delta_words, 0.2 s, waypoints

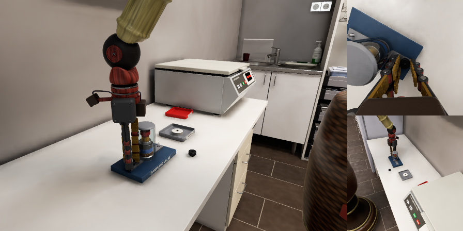R -110 312 515, 2 100 2, 2 2 -100, 23. Base. Camera 1112, 1 34 94, 100 -2 0

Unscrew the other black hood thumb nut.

R right 0 ccw 30 tipright 1 close 8 B500500500
